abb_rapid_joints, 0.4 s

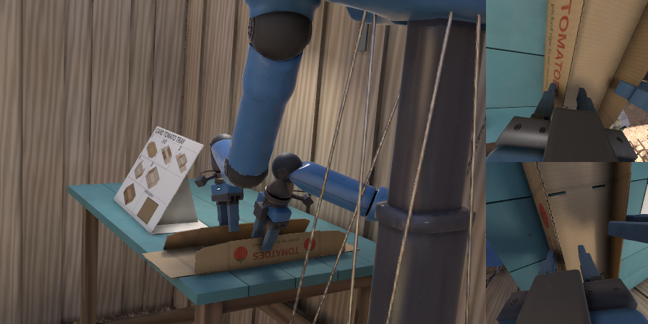R joints -46 -3 110 -15 -90 -49, 394 27 64, 37 2 -93, 93 4 37, 43. L joints -17 29 67 5 -110 -69, 526 57 62, -26 -1 -97, -96 -4 26, 43. Torso joints 717. Base. Camera -868 796 527, 86 -48 -17, -47 -88 7
T_ROB_R: MoveAbsJ [-46.0,-3.2,109.5,-14.8,-90.0,-48.9], vmax, fine, tool0;
T_ROB_R: g_MoveTo 43.0;
T_ROB_L: MoveAbsJ [-17.1,29.1,66.6,5.4,-110.0,-69.0], vmax, fine, tool0;
T_ROB_L: g_MoveTo 42.8;
Set_torso [717.1];
Set_base [0.0,0.0,0.0];

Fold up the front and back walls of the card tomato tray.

T_ROB_R: MoveAbsJ [-48.0,-5.5,106.5,-22.1,-78.7,-44.8], vmax, fine, tool0;
T_ROB_R: g_MoveTo 42.0;
T_ROB_L: MoveAbsJ [-16.8,30.9,59.5,7.8,-111.2,-69.1], vmax, fine, tool0;
T_ROB_L: g_MoveTo 41.8;
Set_base [0.1,0.0,0.0];
